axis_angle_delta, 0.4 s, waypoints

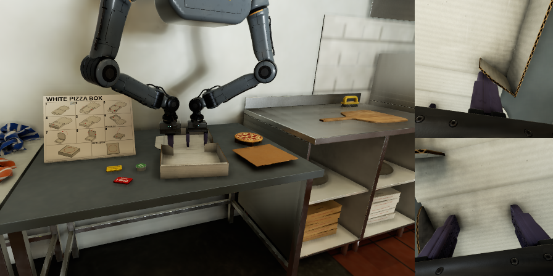R 210 -98 15, 0 0 -100, 37 93 0, 81. L 166 64 41, 0 0 -100, 38 93 0, 0. Base. Camera -891 493 461, 82 -49 -31, -50 -86 2

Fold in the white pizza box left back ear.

right position: 0.0 -0.1 -0.6; rotation: 0.82 -0.54 -0.17 0.2; gripper: 8.0
left position: -2.3 3.8 0.0; rotation: -0.71 0.69 -0.15 0.1
base: 0.0 0.0 0.0
